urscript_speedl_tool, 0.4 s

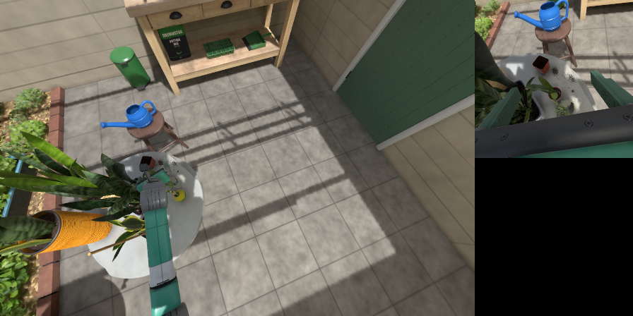R -370 674 197, -45 64 62, 81 0 59, 110. Camera 1529, 0 93 36, 100 0 0

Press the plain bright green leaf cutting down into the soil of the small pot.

speedl(in_tool([-0.038, 0.012, -0.007, -0.31, 0.01, 0.25]), a=5)
rq_move(0)
